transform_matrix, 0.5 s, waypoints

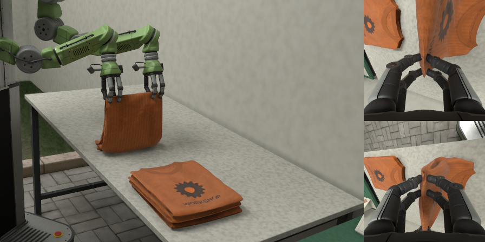R 480 47 246, 27 -21 -94, -74 57 -35, 4, tips 18 -9 147, 18 12 145, -18 10 146, -18 -11 146. L 597 197 246, 27 -21 -94, -74 58 -35, 3, tips 18 7 146, 18 -12 146, -18 -8 147, -18 11 146. Base. Camera 1302 -1418 775, -32 89 -34, 93 36 8
right matrix: -0.610 -0.743 0.274 0.480 -0.792 0.572 -0.213 0.047 0.002 -0.347 -0.938 0.246; gripper: 0.004; thumb: 0.018 -0.009 0.147; index: 0.018 0.012 0.145; middle: -0.018 0.010 0.146; ring: -0.018 -0.011 0.146
left matrix: -0.617 -0.738 0.274 0.597 -0.787 0.578 -0.213 0.197 -0.001 -0.347 -0.938 0.246; gripper: 0.003; thumb: 0.018 0.007 0.146; index: 0.018 -0.012 0.146; middle: -0.018 -0.008 0.147; ring: -0.018 0.011 0.146
base: 0.000 0.000 0.000

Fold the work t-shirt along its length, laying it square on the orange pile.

right matrix: -0.612 -0.742 0.273 0.453 -0.791 0.573 -0.213 0.066 0.002 -0.346 -0.938 0.245; gripper: 0.000; thumb: 0.018 0.019 0.130; index: 0.018 -0.022 0.125; middle: -0.018 -0.025 0.124; ring: -0.018 0.024 0.123
left matrix: -0.616 -0.739 0.272 0.570 -0.787 0.578 -0.214 0.216 0.001 -0.346 -0.938 0.245; gripper: 0.000; thumb: 0.018 -0.017 0.132; index: 0.018 0.024 0.124; middle: -0.018 0.028 0.123; ring: -0.018 -0.024 0.124
base: 0.026 -0.019 0.000
